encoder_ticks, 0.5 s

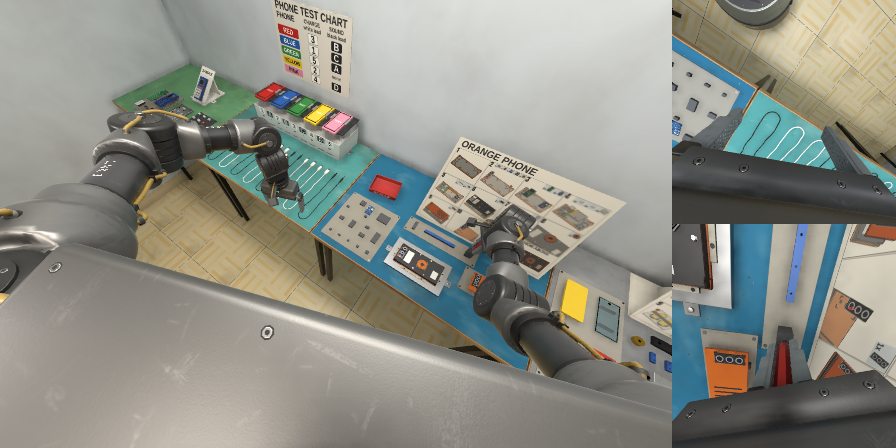R joints 34 5 14 48 18 -80 57, 594 -392 67, 3 1 -100, 100 2 3, 16. L joints 71 37 -96 80 -70 -12 132, 533 314 169, 0 0 -100, 0 100 0, 110. Torso joints 945. Base. Camera 116 18 841, 50 13 -86, 26 -97 0
2429,2104,2211,2599,2249,1140,2692,16,2855,2467,953,2961,1253,1913,3551,110,945,0,0,2048

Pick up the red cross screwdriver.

2415,2107,2191,2669,2268,1081,2686,0,2855,2467,953,2962,1253,1912,3552,110,945,0,0,2048
